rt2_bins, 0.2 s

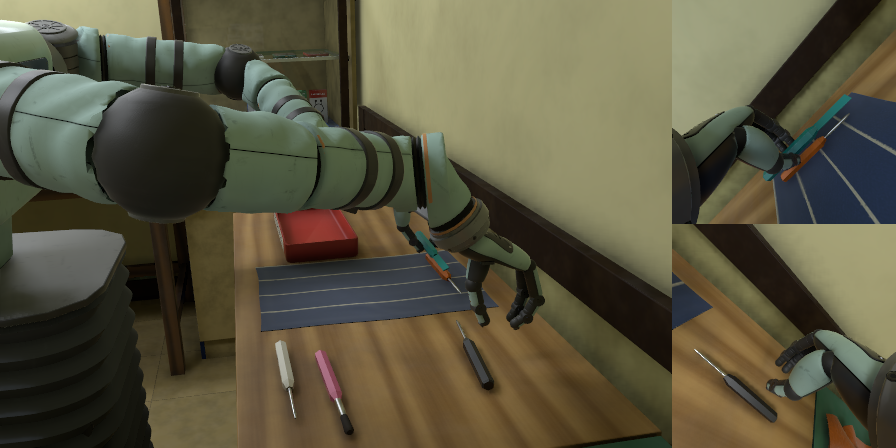R 655 -242 861, 0 0 -100, 100 -10 0, 20, tips 12 23 104, 18 56 105, 3 55 105. L 651 20 856, 31 -2 -95, -95 4 -31, 10, tips 12 -25 105, 18 -48 105, 3 -48 105. Base. Camera 389 -828 1191, 13 94 -32, 99 -15 -3

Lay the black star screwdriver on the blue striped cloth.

0 125 128 125 128 128 128 185 128 127 128 128 129 128 128 130 128 128 128 124 129 128 128 255 128 128 128 128 128 128 128 128 128 128 128 128
